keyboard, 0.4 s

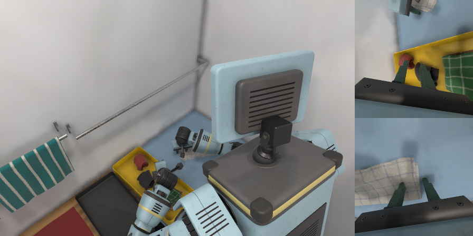R 50 1084 827, 0 97 24, -98 6 -21, 45. L -73 972 626, -23 68 69, 23 73 -64, 30. Base. Camera 1099, 2 70 72, 100 -2 0

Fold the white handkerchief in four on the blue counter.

R> d3 w1 l1 x10
